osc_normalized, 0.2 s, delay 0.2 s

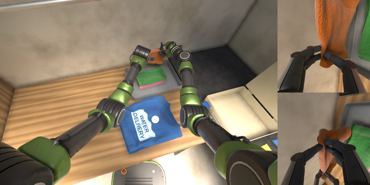R 859 -160 226, 67 34 -66, -59 -30 -75, 2, tips 0 -10 143, 12 9 144, -12 9 144. L 816 -5 216, 89 7 -45, -45 -4 -89, 3, tips 0 8 142, 12 -14 146, -12 -10 145. Base. Head 0 57. Camera 106 -1 860, 54 0 -84, 0 -100 0

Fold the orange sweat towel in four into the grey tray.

[-0.060, -0.013, -0.093, -0.016, 0.040, 0.003, 1.00, 0.000, 0.000, 0.000, 0.000, 0.000, 0.000, 0.000, 0.000, 0.000, -0.062, -0.020, -0.087, -0.014, 0.073, 0.002, 1.00, 0.000, 0.000, 0.000, 0.000, 0.000, 0.000, 0.000, 0.000, 0.000, 0.000, 0.000, 0.000, 0.000, 0.000]
